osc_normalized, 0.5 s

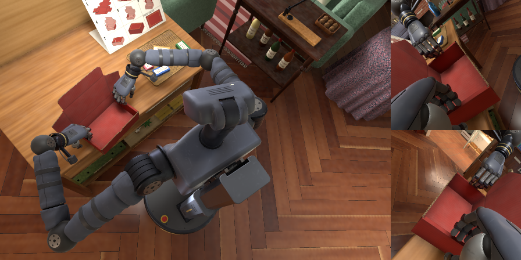R 480 96 874, 1 2 -100, -36 93 2, 29, tips 15 24 125, 21 69 125, 4 67 125, -13 69 121, -28 72 109. L 379 354 873, 3 -1 -100, -38 92 -2, 31, tips 15 -24 125, 21 -70 126, 4 -70 125, -12 -70 122, -28 -72 109. Base. Camera -83 273 1917, 23 -33 -91, -54 -83 16

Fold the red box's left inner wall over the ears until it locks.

[-0.135, -0.156, 0.002, 0.000, -0.007, -0.078, 0.19, 0.000, 0.000, 0.000, 0.000, -0.001, 0.006, -0.001, 0.022, -0.003, 0.000, 0.000, 0.000, 0.000, 0.000, 0.000, -0.048, -0.122, 0.003, -0.011, -0.005, -0.093, 0.31, 0.000, 0.000, 0.000, -0.001, 0.020, 0.000, -0.005, 0.007, 0.008, 0.000, 0.000, 0.000, 0.000, 0.000, 0.000, 0.154, 0.006, 0.120]
